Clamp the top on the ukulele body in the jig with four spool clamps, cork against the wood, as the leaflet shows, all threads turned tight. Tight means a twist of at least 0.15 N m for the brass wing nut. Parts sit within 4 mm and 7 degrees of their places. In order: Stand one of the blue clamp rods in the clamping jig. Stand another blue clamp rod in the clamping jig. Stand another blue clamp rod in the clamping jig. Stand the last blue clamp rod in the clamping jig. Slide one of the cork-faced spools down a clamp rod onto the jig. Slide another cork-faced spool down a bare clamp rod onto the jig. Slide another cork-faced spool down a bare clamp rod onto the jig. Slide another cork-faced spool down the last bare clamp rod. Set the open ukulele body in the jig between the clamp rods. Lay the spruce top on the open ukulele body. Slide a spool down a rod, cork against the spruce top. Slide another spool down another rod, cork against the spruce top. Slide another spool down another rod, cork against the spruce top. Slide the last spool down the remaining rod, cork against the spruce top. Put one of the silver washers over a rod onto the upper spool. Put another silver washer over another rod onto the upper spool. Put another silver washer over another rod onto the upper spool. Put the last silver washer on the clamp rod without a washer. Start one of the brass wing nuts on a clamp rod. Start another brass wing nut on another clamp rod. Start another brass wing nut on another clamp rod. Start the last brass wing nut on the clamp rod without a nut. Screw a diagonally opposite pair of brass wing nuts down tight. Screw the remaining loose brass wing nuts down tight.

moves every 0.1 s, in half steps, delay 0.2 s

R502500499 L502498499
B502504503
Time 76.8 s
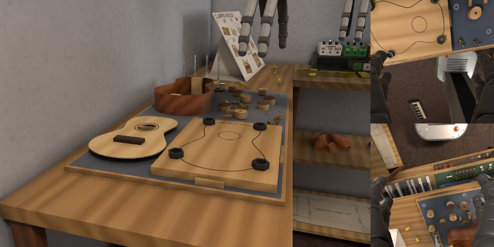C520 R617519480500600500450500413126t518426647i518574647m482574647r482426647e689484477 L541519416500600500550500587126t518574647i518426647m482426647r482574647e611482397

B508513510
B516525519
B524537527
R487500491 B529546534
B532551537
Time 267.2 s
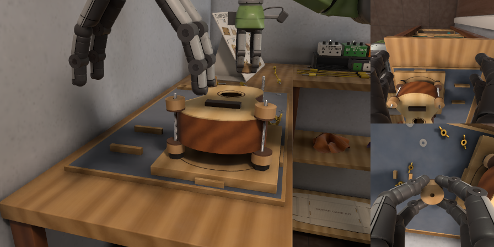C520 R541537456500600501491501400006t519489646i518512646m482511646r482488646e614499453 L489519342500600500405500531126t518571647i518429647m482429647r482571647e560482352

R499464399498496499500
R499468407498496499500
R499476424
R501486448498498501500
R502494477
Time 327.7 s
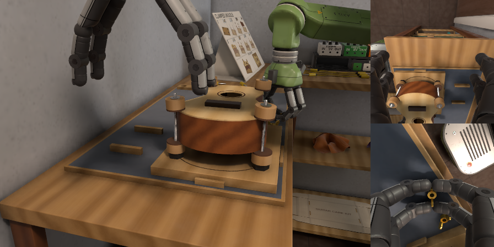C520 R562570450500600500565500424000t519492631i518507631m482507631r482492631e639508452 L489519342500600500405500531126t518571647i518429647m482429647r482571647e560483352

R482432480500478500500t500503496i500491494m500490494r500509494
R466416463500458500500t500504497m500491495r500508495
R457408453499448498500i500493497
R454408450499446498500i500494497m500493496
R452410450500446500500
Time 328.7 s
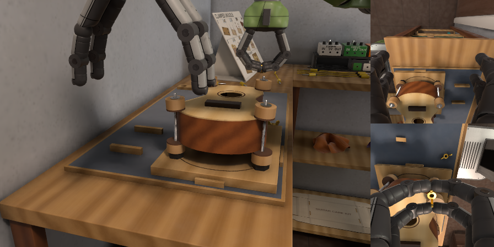C520 R542534429500600501599500484000t519492630i518506630m482506630r482493630e616494449 L489519342500600500405500531126t518571647i518429647m482429647r482571647e560483352

R423490419498446501500
R423492419499446502500
R423492419499446502500
R423492419499444502500
R423490419497444503500
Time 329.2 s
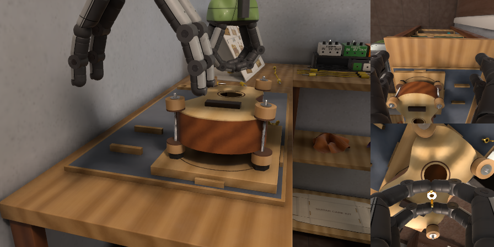C520 R522531408501600501594499533000t519492630i518506630m482506630r482493630e594484438 L489519342500600500405500531126t518571647i518429647m482429647r482571647e560483352

R424492421497448503500
R434496430497456503500
R447502446497468503500
R472502470497482503500
R492500492
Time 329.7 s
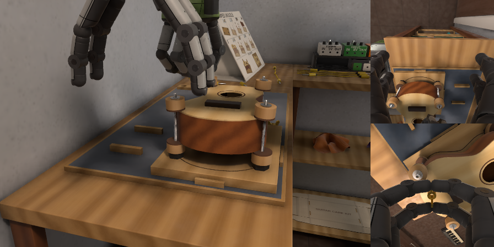C520 R503529388501600501570498571000t519493629i518506630m482506630r482493630e572472423 L489519341500600500405500531126t518571647i518429647m482429647r482571647e560483353

hold
R503500503
R501502504
R492514510
R484524519499500502500
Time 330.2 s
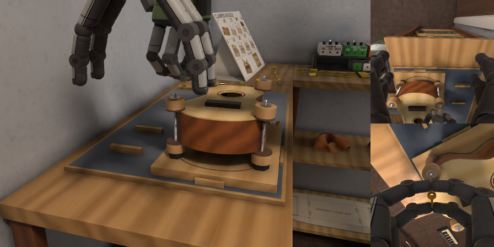C520 R500530385500600500567500575000t519493629i518506630m482506630r482493630e569469421 L489518342500600500405500531126t518571647i518429647m482429647r482571647e561483353

R486526516
R495520512501500502500
R502510506
hold
hold
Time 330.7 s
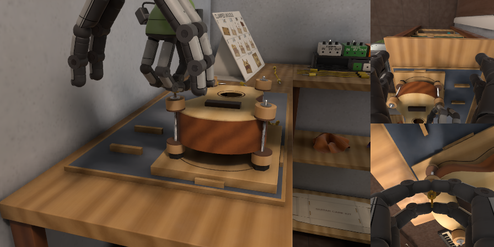C520 R497535388500600500567500575000t519493629i518506630m482506630r482493630e567470422 L489519342500600500405500531126t518571647i518429647m482429647r482571647e560483352

hold
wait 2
R503502503
R503506503t500502499i500494496m500492495
R502510501
hold
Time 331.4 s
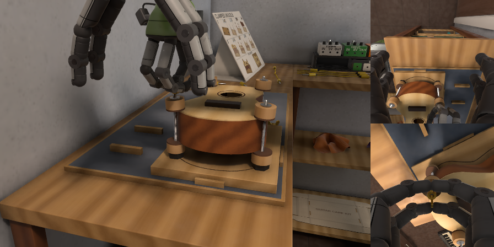C520 R497536388499600500567501575000t519493629i518505629m482506630r482493630e567470422 L489519342500600500405500531126t518571647i518429647m482429647r482571647e560483352

hold
R505508503
hold
hold
R507498504
R511486503
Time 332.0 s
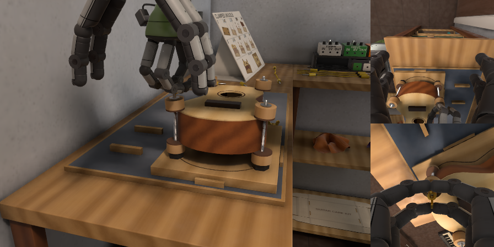C520 R496536388499600500567501574000t519492629i518505629m482506629r482493629e567470422 L489519342500600500405500531126t518571647i518429647m482429647r482571647e560483352

R517476494
R523472484
R520484489
R511492495
hold
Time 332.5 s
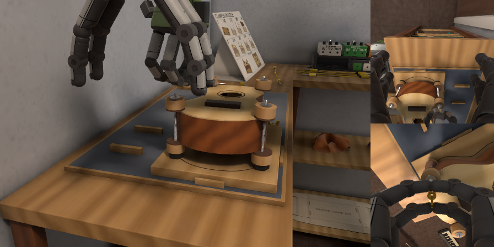C520 R500532386499600500567501575000t519492629i518505629m482506629r482493630e569471422 L489519342500600500405500531126t518571647i518429647m482429647r482571647e560483352

hold
hold
hold
R492504510502500506500
R484510517501500512500
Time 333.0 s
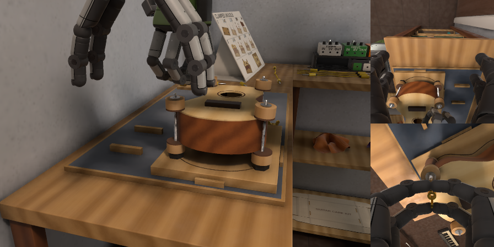C520 R500532386499600500567501575000t519492629i518505629m482506629r482493630e570471421 L489519342500600500405500531126t518571647i518429647m482429647r482571647e560483352

R486514516
R494516510
R499510504
hold
hold
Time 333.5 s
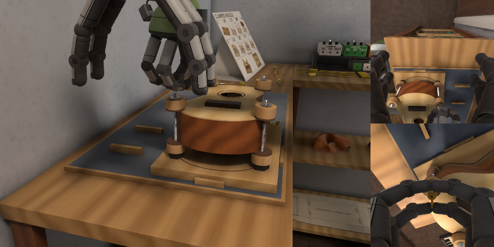C520 R497535389494600500567503575000t519492629i518505629m482506629r482493630e570473423 L489519342500600500405500531126t518571647i518429647m482429647r482571647e560483353

hold
R502500501501500502500
R502502501
R502506501
R502508501
hold
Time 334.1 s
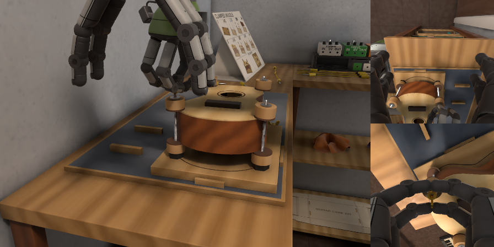C520 R496536388494600501567504575000t519492629i518505629m482506629r482493630e570473423 L489519342500600500405500531126t518571647i518429647m482429647r482571647e560483352

R504502501
hold
hold
R504500501500542500500i500495498m500493496r500508495
R502500501500586500500
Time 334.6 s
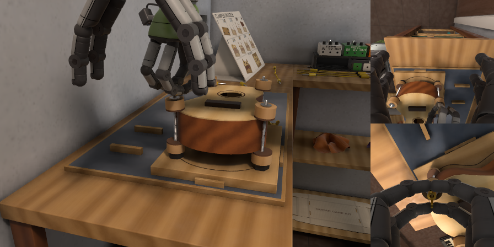C520 R496536388493600501567504575000t519492629i518505629m482506629r482493630e570474422 L489519342500600500405500531126t518571647i518429647m482429647r482571647e560483352

R502500501500606500500
R504500501500608500500
R504500501500608500500
R504500501500608500500
R505500503500608500500
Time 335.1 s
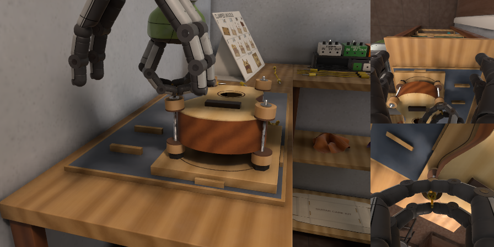C520 R496536388495600505599504515000t519492629i518505629m482506630r482493630e568474421 L489519342500600500405500531126t518571647i518429647m482429647r482571647e560483352

R502500501498610501500
R502500501498608501500
R502500501500608500500
R504500501500608500500
R504500501500610500500
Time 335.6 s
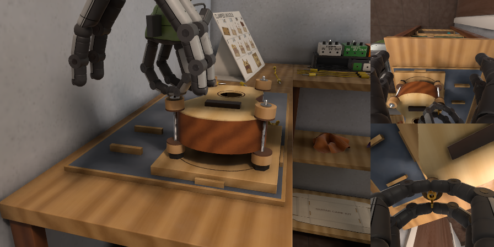C520 R497536388501600507567504426000t519492629i518505629m482507630r482493630e565472419 L489519342500600500405500531126t518571647i518429647m482429647r482571647e560483352

R502500501498608501500
R502500501499606502500
R503500503500608500500
R503500503500602500500
R502500501500566500500
